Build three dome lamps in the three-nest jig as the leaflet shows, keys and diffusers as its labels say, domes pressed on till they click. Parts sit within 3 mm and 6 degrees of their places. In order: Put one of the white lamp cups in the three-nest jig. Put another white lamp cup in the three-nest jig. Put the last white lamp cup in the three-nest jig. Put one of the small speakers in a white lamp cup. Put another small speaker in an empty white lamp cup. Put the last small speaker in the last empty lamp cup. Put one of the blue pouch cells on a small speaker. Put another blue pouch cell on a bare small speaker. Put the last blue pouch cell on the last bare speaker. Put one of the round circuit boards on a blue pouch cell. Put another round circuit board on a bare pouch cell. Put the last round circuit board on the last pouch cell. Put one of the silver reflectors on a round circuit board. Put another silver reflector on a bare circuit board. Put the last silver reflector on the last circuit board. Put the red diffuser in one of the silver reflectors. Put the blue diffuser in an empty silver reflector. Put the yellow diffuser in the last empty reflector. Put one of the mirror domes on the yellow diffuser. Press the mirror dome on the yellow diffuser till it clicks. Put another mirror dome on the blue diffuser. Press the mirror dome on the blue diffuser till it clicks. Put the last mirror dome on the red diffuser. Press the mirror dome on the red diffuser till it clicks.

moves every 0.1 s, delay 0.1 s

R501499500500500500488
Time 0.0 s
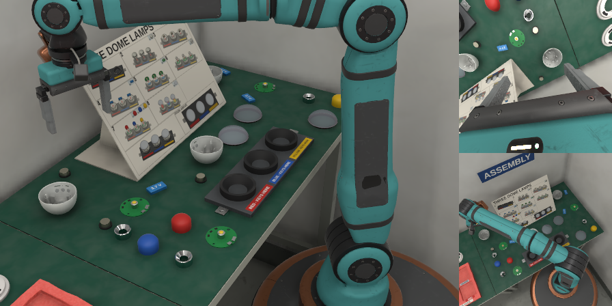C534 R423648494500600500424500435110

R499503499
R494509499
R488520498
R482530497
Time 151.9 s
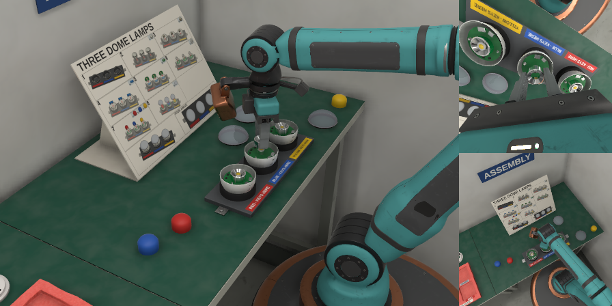C534 R516684527500600500516500401032

R501515500
R500513500
R500510500
R500508500
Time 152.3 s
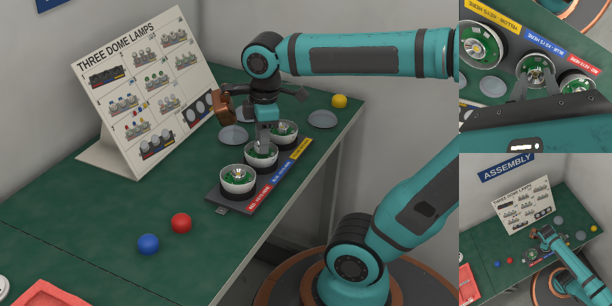C534 R516689528500600500516500401032

hold
R500502499
hold
hold
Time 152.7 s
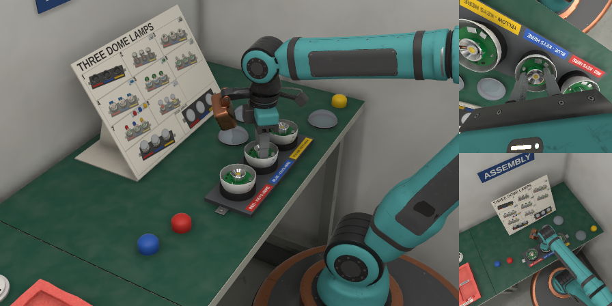C534 R516690528500600500516500401032

R500500500500500500510
R500500500500500500508
hold
hold
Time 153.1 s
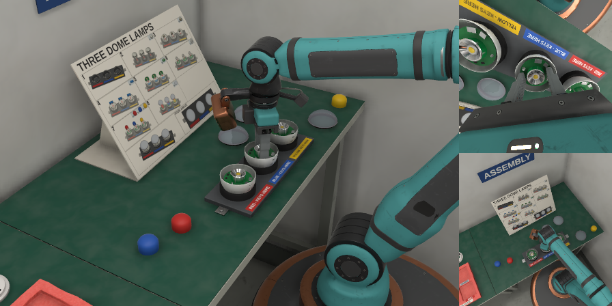C534 R516690528500600500516500401040

R500495499
R500489499
R498483497
R494482492
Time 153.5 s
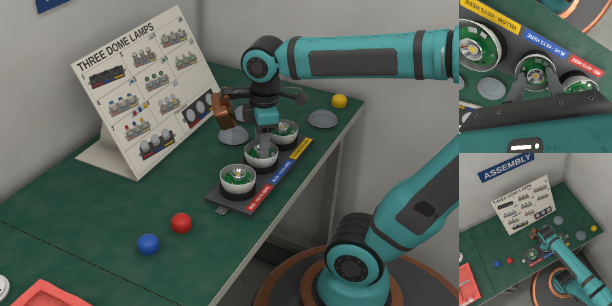C534 R516688527500600500516500401040

R486484484
R478486474
R470489464
R464492457
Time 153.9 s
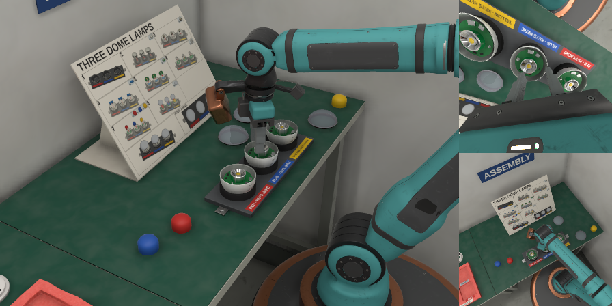C534 R511683521500600500516500401040

R460494452
R459496451499499500500
R459497450
R459499450
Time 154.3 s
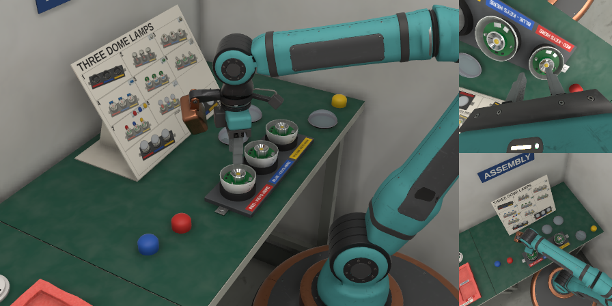C534 R497681505500600501516501401040

R459501450
R459503450
R462504453
R465506457
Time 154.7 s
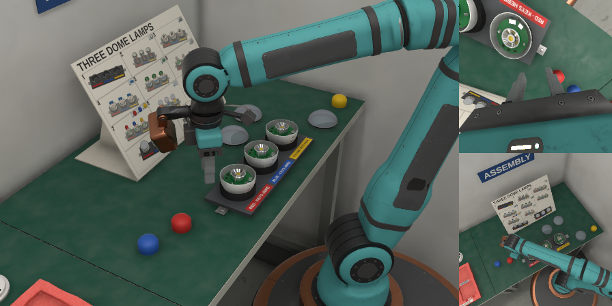C534 R482681488501600500517500401040

R473508466
R481510476
R489510486
R496510494
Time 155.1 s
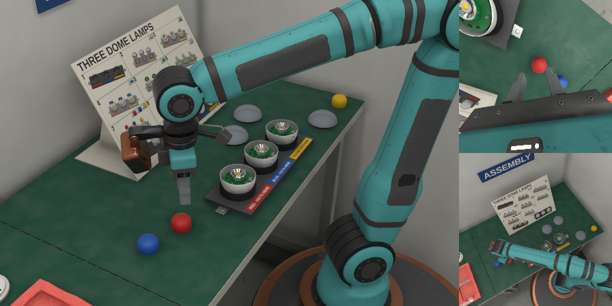C534 R472684477501600500517500401040

R500508498
hold
hold
hold
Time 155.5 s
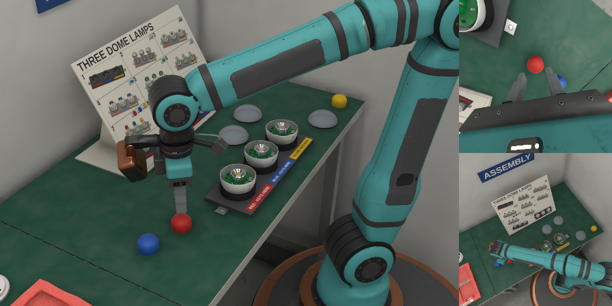C534 R472687476500600500517500401040

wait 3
R502499500
hold
hold
R501507500500500500518
R500516500
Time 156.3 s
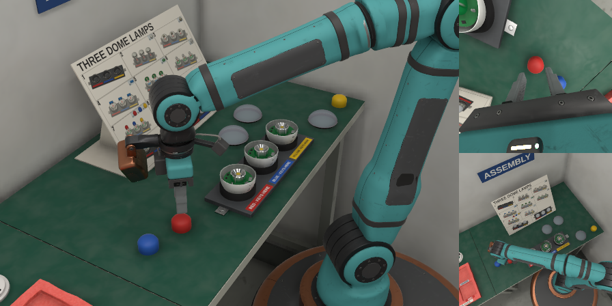C534 R472688476500600500517500401040

R500528500501500500500
R501533499
R501529499
R501520500500500501500
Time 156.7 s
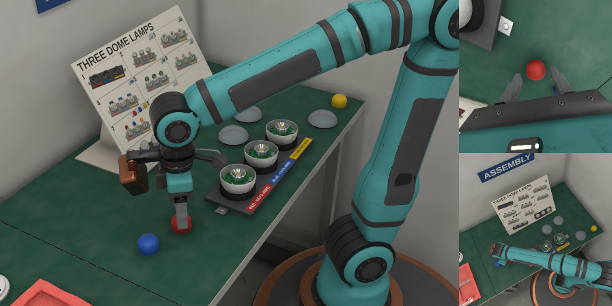C534 R472698476501600501517500401058

R501509500
hold
hold
R501499500
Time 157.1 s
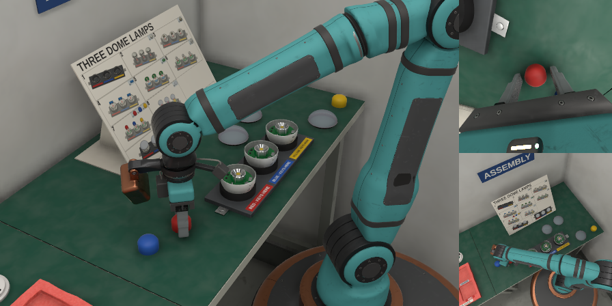C534 R472701476500600500517500401058

hold
R501499500500500500477
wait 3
R501498500
R501492500500500500494
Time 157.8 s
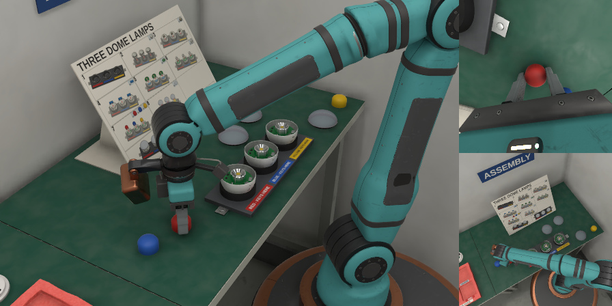C534 R472701476500600500517500401041

R501483500
R503470502
R507460505
R516453513
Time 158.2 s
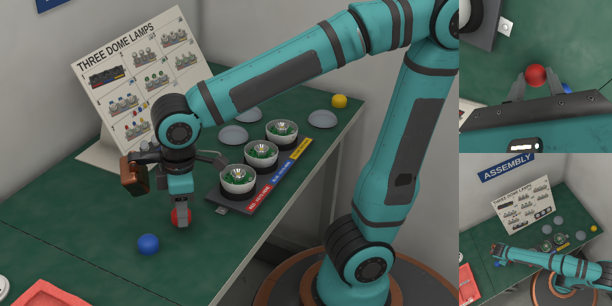C534 R472692477500600500517500401041

R525453521
R534460531
R541472537
R545485540500499500500
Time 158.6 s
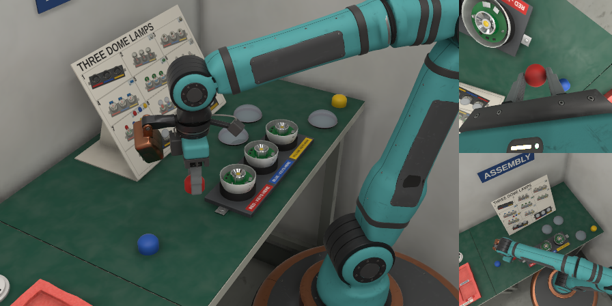C534 R483678486500600500517500401041

R546495541
R542501537
R536505532501500499500
R525508522
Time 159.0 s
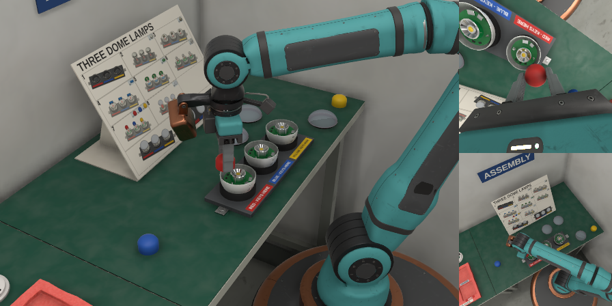C534 R498677499499600499517499402041

R515512514
R507512507
R503511503
hold
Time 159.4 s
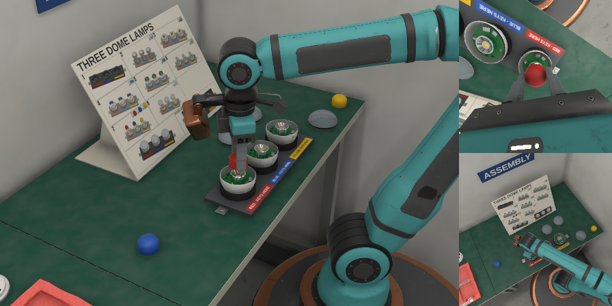C534 R502681503500600500517500402041

R500502499
hold
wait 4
R499500499
hold
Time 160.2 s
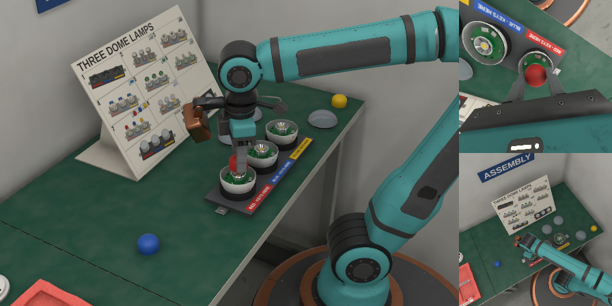C534 R502682503500600500517500402041

hold
hold
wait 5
R500506500
R500513500
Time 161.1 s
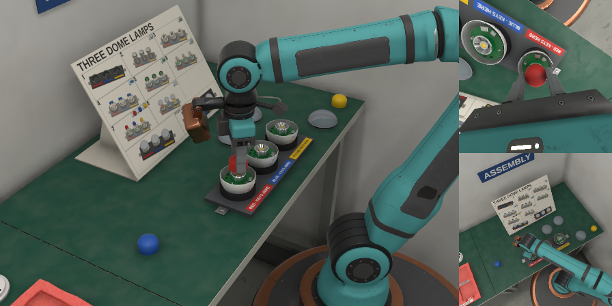C534 R502683503500600500517500402041

R500517500
R500516499
R500512499
R500509499500500501500
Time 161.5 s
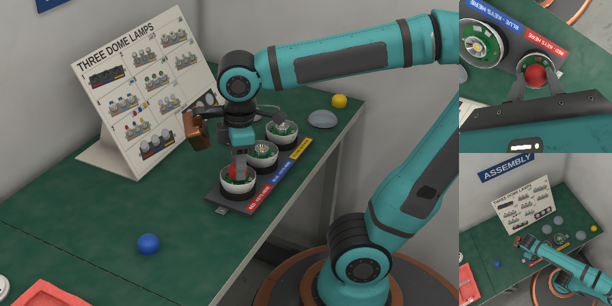C534 R502689503500600500517500402041

R500505500
hold
hold
hold
R501500499500500500510
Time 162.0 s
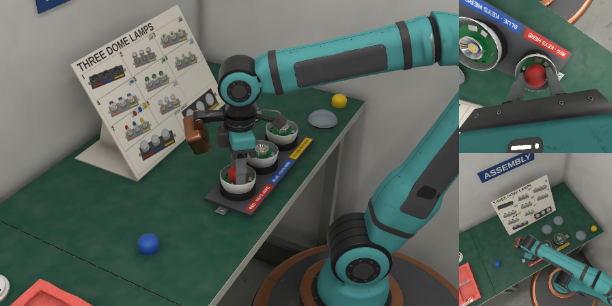C534 R502690503499600500517500402041

R501500499500500500504
hold
hold
R500495500
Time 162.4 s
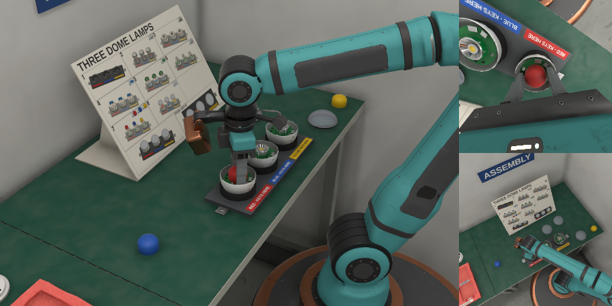C534 R502690503499600500517500402045

R500488500
R499481499
R498478497
R493480492
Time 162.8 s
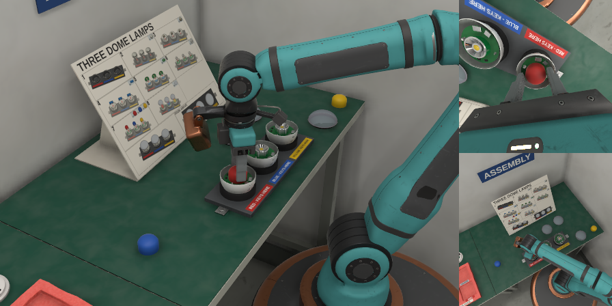C534 R502686503499600500517500402045

R486484485
R475488476
R466490467
R459493460
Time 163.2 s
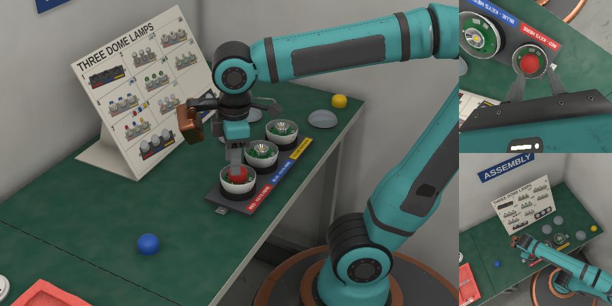C534 R498681499499600500517500402045

R456495456
R454497455
R454498454
R454500454
